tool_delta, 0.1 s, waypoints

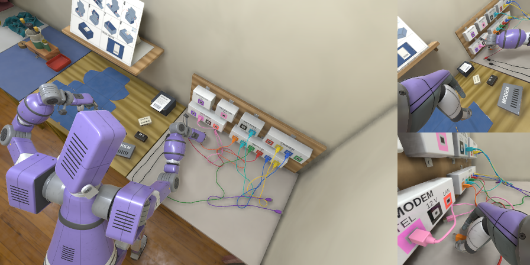R 147 1221 707, 29 80 52, 87 1 -50, 16, tips 15 25 125, 15 69 126, 6 43 74, -10 40 66. L -438 987 665, 1 100 0, -77 0 -63, 15, tips 15 -25 124, 15 -68 125, 6 -43 75, -10 -40 67. Base. Camera 1251, 9 86 50, 99 -10 0

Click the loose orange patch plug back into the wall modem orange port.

R494498508492493511500t500500500i500501500m500500500r500500500 L500500501500500500501t500501500i501500500m500500500r500499499 B500500500
